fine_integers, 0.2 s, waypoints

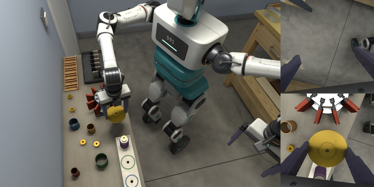R 501 53 989, 1 0 -100, -97 25 -1, 84. L 275 550 1127, 0 0 -100, 0 -100 0, 128. Base. Camera 740 494 1812, -39 -45 -80, -79 62 4
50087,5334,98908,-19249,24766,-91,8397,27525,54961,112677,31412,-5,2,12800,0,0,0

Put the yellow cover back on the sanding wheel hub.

49035,-3976,101650,-19256,24797,-35,7398,27520,54899,112727,31421,-6,7,12800,58,33,-4
